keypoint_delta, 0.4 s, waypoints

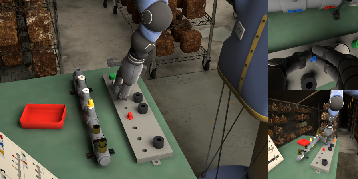R -43 832 1154, -29 93 23, 1 -24 97, 2, tips 0 -14 176, 15 7 176, -15 14 178. Camera 862, 0 58 82, 100 -1 0

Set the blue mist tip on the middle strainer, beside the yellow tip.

R497467501499500499497502490t500504498i500499500m500493498
